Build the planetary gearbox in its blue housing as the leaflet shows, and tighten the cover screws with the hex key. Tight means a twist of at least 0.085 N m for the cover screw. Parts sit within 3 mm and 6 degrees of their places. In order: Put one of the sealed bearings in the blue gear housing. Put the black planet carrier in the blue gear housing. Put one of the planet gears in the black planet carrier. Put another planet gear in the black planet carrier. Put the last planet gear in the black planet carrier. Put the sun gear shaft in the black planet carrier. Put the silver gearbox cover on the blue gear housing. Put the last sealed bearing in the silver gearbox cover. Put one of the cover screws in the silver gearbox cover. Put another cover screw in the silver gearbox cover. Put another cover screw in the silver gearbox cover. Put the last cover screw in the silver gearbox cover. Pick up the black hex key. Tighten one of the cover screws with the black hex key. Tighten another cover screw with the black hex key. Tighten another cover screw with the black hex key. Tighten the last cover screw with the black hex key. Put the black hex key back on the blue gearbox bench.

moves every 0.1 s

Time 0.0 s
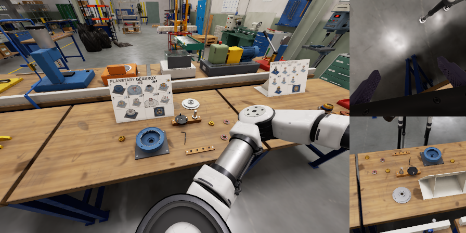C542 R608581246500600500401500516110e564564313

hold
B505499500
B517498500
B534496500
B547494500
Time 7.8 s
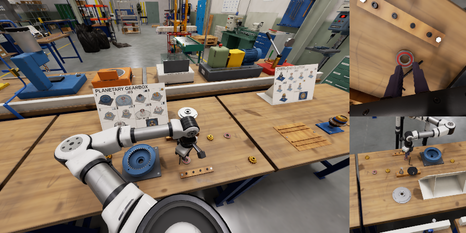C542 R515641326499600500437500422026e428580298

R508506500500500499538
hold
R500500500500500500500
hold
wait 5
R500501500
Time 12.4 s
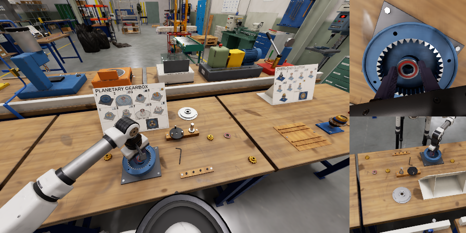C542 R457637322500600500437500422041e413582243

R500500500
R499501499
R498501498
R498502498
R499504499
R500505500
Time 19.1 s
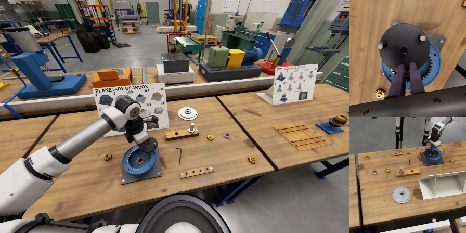C542 R459619325500600500567500425010e414570251

R460510460
R475521475
R490527490
R499520499501500500500
hold
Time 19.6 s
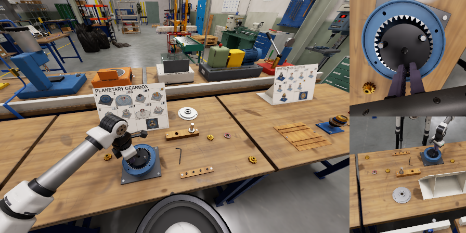C543 R450629316499600500567500425010e414577233

hold
hold
hold
hold
R500500500502498497500
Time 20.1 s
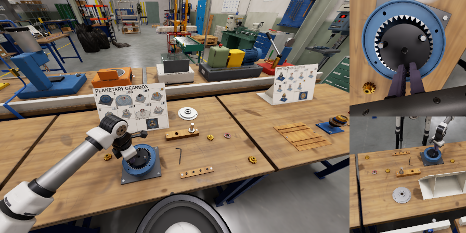C542 R450629316500600500567500426010e414577233

R501502501505495494500
R501503501506495493500
R500503500
R500504500
R500505500
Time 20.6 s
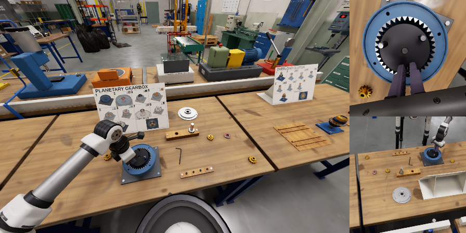C542 R450631316506600506571500429010e415582228

R501505500
R501504500
R500504500
R500504500
R500504500
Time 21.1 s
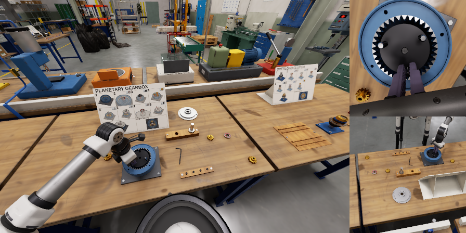C542 R450635316506600506571500429010e415584228

R500504500
R500504500
R500504500
R500503500
hold
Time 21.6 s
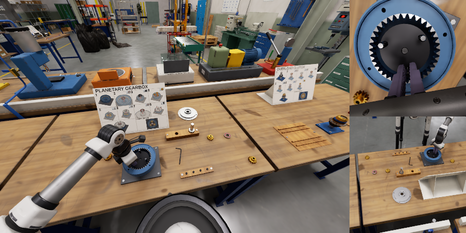C542 R450637316506600506571500429010e415585228

hold
hold
R501500500500500500510
R501499500500500500508
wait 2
R500500499
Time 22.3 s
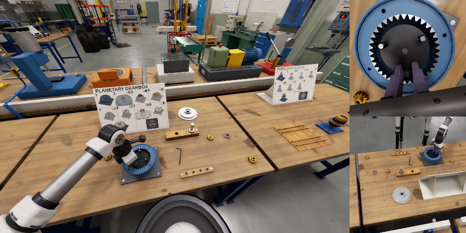C542 R450637316506600506570500429018e415585229

hold
hold
hold
R500485500
R499472500e499490502
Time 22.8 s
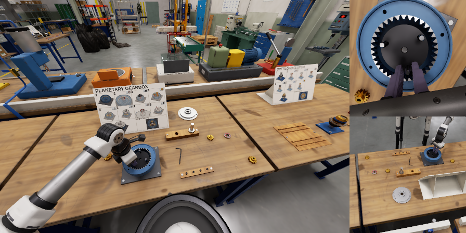C542 R450633316506600506571500429018e415584228

R499476500e500502503
Re500517503
Re501523504
R495499500500499500519
R478493500499500501500
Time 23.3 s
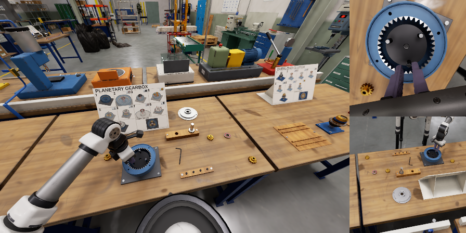C542 R449629316506600506571500430018e416589229

R459493501498500502500
R444501504498500502500e501499495
R438511511498500502500e500500502
R439516521497500503500e497498516
R445518529
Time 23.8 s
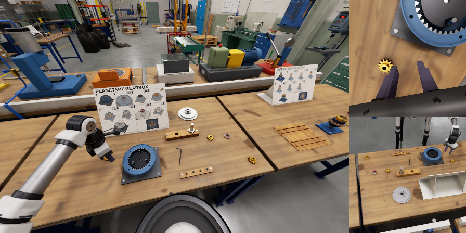C542 R420632322503600502571499429037e415588230

R456525529498500503500
R469526523
R484517513499500502500
hold
hold
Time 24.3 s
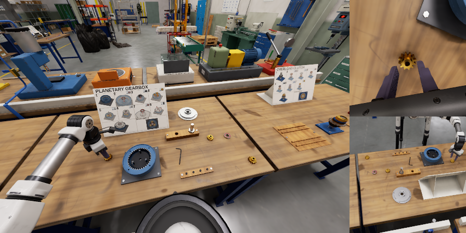C542 R408640330500600500571499429037e414589240

hold
R500507501
R499513501
R499516501
R500514500500501500463
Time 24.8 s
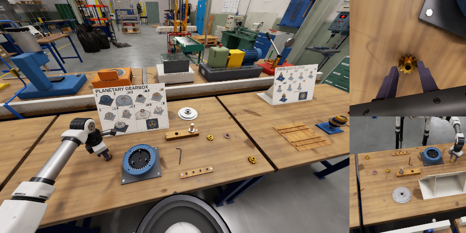C542 R408645330500600500571500429037e414591240

R500509500
R500504500
hold
hold
hold
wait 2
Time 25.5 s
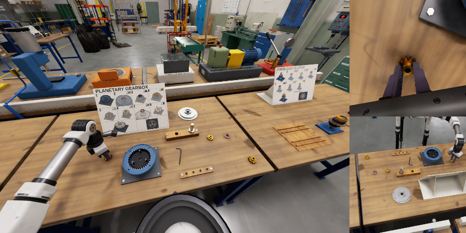C542 R408646330500600500570500429021e414592240

R503481499500497500500
R508462497500495500500
R521453492500494500500
R536459486500493500500
R549469483500493500500e500474484
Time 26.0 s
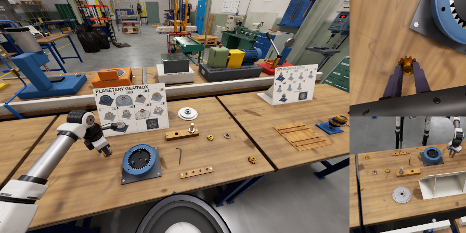C542 R417630327500600500576500435021e414584237

R556479481500492500500e501476486
R559485479500492499500
R558489479500493499500
R548501483500494499500
R536511488500495499500
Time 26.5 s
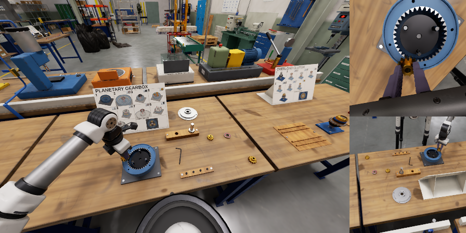C542 R445623317499600501584501445021e414577233

R520511494
hold
hold
hold
R501500500
R502501500
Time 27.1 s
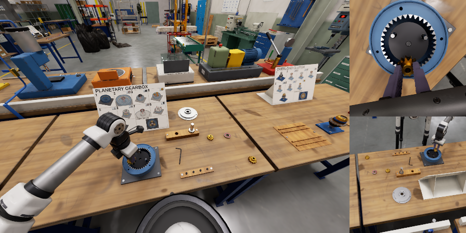C542 R450626316500600501585500447021e414578233

R502503501
R501505501
R500505500
R500505500
R500505500
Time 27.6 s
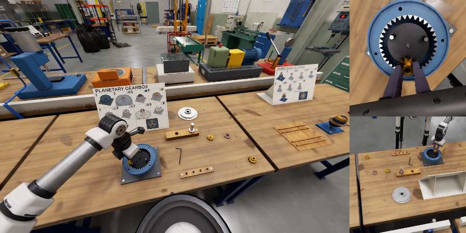C542 R450628316500600501585500447021e414579233

R501506500
R501507500
R501506500
R501505501
R501506500
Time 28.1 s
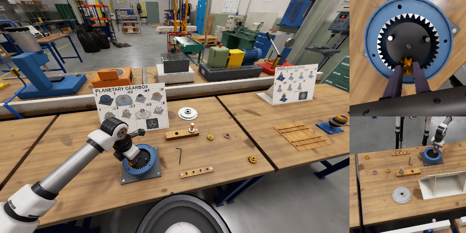C542 R450631316500600501585501447021e414580233

R501506500
R501506500
R501504500
hold
hold
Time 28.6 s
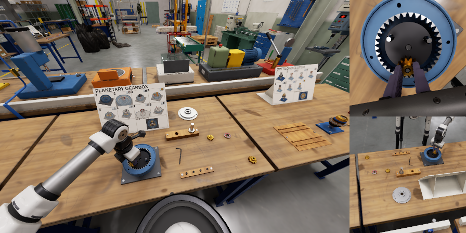C542 R450634316500600501585500447021e414581233

hold
R501501500500500500510
R501501500500500500509
hold
R501500500
hold
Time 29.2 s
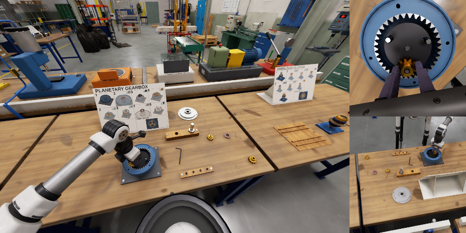C542 R450634316500600501585500447030e414581233

hold
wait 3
R500491500
R503483500500500500507
R518480499500501500500
R537483498500503500500
